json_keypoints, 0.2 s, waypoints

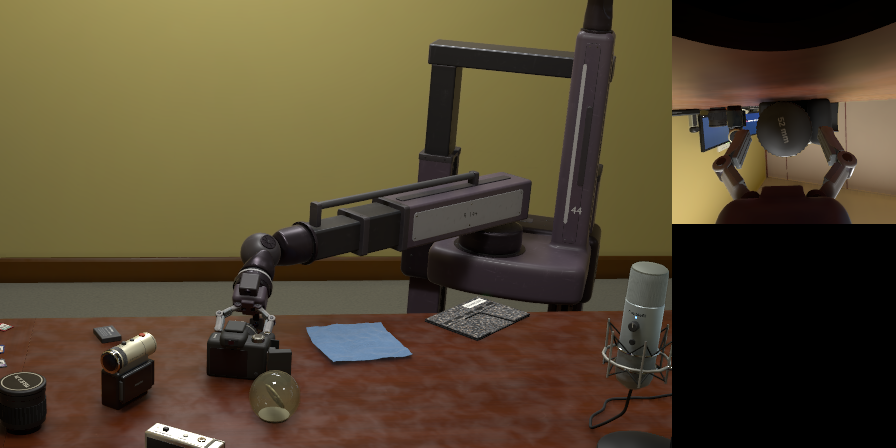R 788 -310 37, 87 17 -47, -19 98 0, 70. Camera 2344 286 767, -92 -26 -30, -29 96 6
{"arm": {"points": [684.3, -330.6, 92.8, 797.1, -354.1, 36.8, 779.8, -266.0, 36.9]}}

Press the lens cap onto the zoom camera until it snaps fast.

{"arm": {"points": [684.0, -330.6, 120.2, 797.0, -354.1, 64.6, 779.7, -266.0, 64.7]}}
